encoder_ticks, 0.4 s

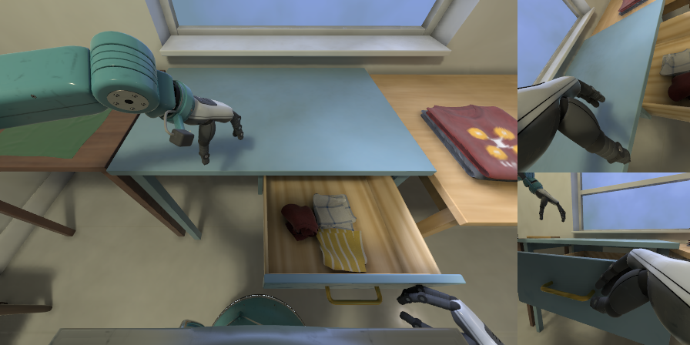R joints -44 6 46 113 122 -74 -60, 194 -320 718, 26 74 -62, 92 0 39, 14, tips 15 32 124, 21 62 125, 5 59 125. L joints 108 44 -87 123 70 -65 44, 500 83 902, 0 0 -100, -77 64 0, 90, tips 15 6 124, 21 -100 126, 4 -99 125. Torso joints 169. Base. Head 0 54. Camera 203 0 1210, 58 0 -81, 0 -100 0
1547,2118,2568,3334,3442,1204,1363,14,15,32,124,21,62,125,5,59,125,3281,2548,1058,3447,2843,1308,2550,90,15,6,124,21,-100,126,4,-99,125,169,0,0,2048,2048,2666

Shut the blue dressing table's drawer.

1604,2204,2499,3340,3425,1318,1407,15,15,31,124,21,62,125,4,63,126,3282,2548,1059,3447,2845,1307,2549,90,15,6,124,21,-99,126,4,-99,125,168,0,0,2048,2049,2666
